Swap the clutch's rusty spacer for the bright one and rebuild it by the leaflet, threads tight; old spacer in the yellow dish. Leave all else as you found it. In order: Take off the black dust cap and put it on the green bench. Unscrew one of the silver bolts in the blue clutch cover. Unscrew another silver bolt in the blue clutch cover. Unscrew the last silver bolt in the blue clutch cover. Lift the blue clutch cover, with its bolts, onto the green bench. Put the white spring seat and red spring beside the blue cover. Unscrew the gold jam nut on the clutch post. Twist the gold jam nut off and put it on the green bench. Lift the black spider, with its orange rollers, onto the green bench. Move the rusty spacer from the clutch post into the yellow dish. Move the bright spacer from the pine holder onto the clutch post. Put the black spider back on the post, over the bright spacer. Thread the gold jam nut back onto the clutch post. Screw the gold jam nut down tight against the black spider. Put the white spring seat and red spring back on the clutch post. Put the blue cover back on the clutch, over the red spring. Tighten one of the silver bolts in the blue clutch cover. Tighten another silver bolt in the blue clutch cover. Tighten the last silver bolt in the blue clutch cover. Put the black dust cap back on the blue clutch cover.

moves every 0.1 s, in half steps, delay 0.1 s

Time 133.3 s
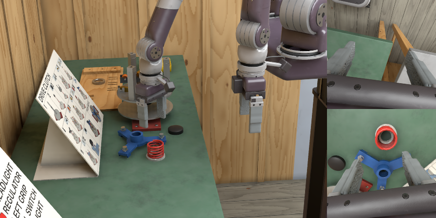C524 R485684632499600499436499423061e520574654 L550655560500600500510500400094e562530572

R489414603501520498500
R489420607503542499500
R488426609503572499500
R487428611503596499500
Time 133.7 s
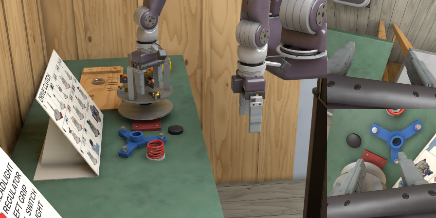C524 R482667653499600499421499438061e522556668 L550655560500600500510500400094e562530572

R486434614501608498500
R486440617501610498500
R486446621503610499500
R487454620504608497500
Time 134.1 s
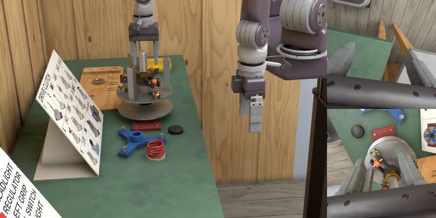C524 R478652680499600499402500521061e526544687 L550655560500600500510500400094e562530572

R487468611503598499500
R489490591503580499500
R495520558503554499500
R498546526503528499500
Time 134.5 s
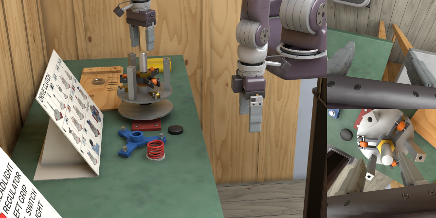C524 R476649698500600499428501570061e526543696 L550655560500600500510500400094e561530572

R500562509502512501500
R504570502
R504566502
R502554501
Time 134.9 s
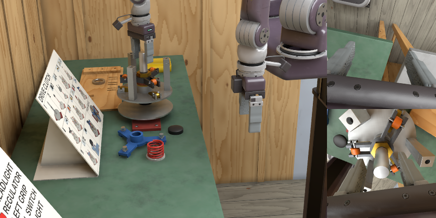C524 R476664700500600500434501576061e519553698 L550655560500600500510500400094e562530572

R502530501
R503510499
hold
hold
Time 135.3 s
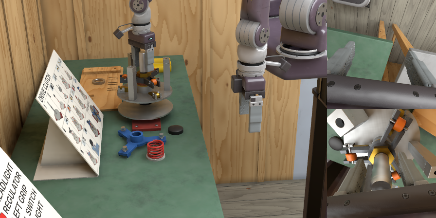C524 R476669700500600500434500575061e517556698 L550655560500600500510500400094e562530572

R502504501500470500500
R501512503500444500500
R501520503500446500500
R504522502500462500500
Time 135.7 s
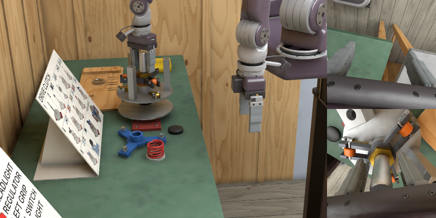C524 R476671700500600500415500553061e516558698 L550655560500600500510500400094e562530572

R504514502499480502500
R503504499499494502460
R503498499500500500460
R502498501500500500460
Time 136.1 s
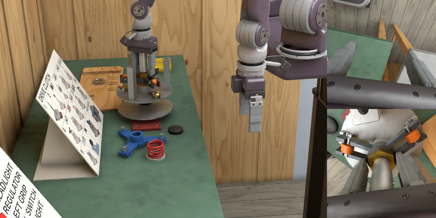C524 R476673700500600500411500545044e515559698 L550655560500600500510500400094e562530572

R504498500500500500490
R504498500500492500490
R503498499500452500490
R503498499500406500500
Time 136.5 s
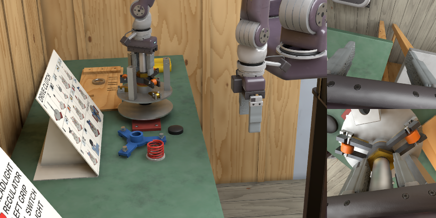C524 R476673700500600500405500533044e516559698 L550655560500600500510500400094e562530572

R503498499500384500500
R504498500500380500500
R504498500498380499500
R504498500498382499500
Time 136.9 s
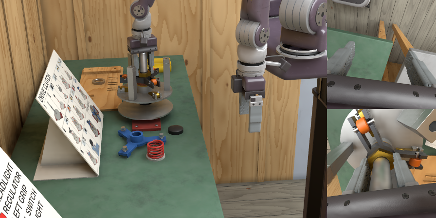C524 R476673700500600500414500449043e516559698 L550655560500600500510500400094e562530572

R504498500498382499500
R504498500498382499500
R504498500498382499500
R504498500498382499500
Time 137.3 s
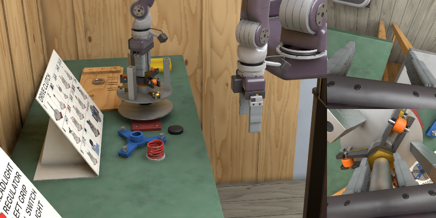C524 R476673700500600500485500401043e516559698 L550655560500600500510500400094e562530572

R504498500498382499500
R505498503498382499500
R505498503498382499500
R505498503498382499500
